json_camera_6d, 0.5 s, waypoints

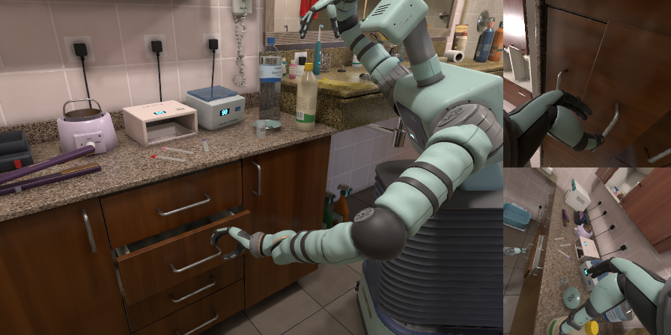R 201 -391 933, 1 91 41, -100 -3 9, 81, tips 13 -10 103, 18 89 104, 3 90 105. L -87 231 897, -70 61 38, 57 79 -23, 36, tips 13 -15 104, 18 -63 105, 4 -63 105. Camera 673, -1 -91 -41
{"right": {"position": [0.201, -0.391, 0.933], "rotation": [-0.095, 0.409, -0.907, -0.995, -0.032, 0.090], "gripper": 0.081, "thumb": [0.013, -0.010, 0.103], "index": [0.018, 0.089, 0.104], "middle": [0.003, 0.090, 0.105]}, "left": {"position": [-0.087, 0.231, 0.897], "rotation": [0.436, -0.056, 0.898, 0.568, 0.791, -0.227], "gripper": 0.036, "thumb": [0.013, -0.015, 0.104], "index": [0.018, -0.063, 0.105], "middle": [0.004, -0.063, 0.105]}}

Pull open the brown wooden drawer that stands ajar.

{"right": {"position": [0.201, -0.391, 0.933], "rotation": [-0.095, 0.409, -0.908, -0.995, -0.033, 0.089], "gripper": 0.081, "thumb": [0.013, -0.010, 0.103], "index": [0.018, 0.089, 0.104], "middle": [0.003, 0.090, 0.105]}, "left": {"position": [-0.103, 0.246, 0.908], "rotation": [0.431, -0.049, 0.901, 0.557, 0.800, -0.223], "gripper": 0.036, "thumb": [0.013, -0.015, 0.104], "index": [0.018, -0.064, 0.105], "middle": [0.004, -0.064, 0.105]}}
